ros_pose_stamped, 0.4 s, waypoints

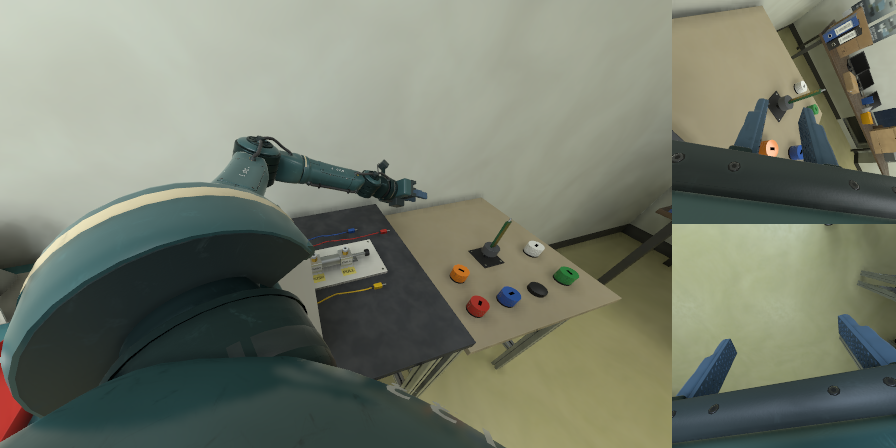R 275 -511 358, 0 0 -100, 0 100 0, 110. L 642 415 183, 88 -24 -41, 9 -77 63, 34. Base. Head 55 41. Camera 78 69 588, 44 62 -65, 82 -57 0
right_pose: {position: {x: 0.2746, y: -0.5109, z: 0.3578}, orientation: {x: 0.000, y: 1.000, z: 0.000, w: 0.000}}
right_gripper: {position: 0.1100}
left_pose: {position: {x: 0.6423, y: 0.4152, z: 0.1829}, orientation: {x: 0.813, y: 0.209, z: 0.473, w: 0.266}}
left_gripper: {position: 0.0342}
base: {forward: 0.0000, left: 0.0000, turn_left: 0.000}
head: {pan: 0.961, tilt: 0.708}

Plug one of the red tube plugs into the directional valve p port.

right_pose: {position: {x: 0.2750, y: -0.5110, z: 0.3577}, orientation: {x: 0.000, y: 1.000, z: 0.000, w: 0.000}}
left_pose: {position: {x: 0.5732, y: 0.4723, z: 0.0958}, orientation: {x: 0.900, y: -0.054, z: 0.417, w: 0.114}}
head: {pan: 0.947, tilt: 0.708}
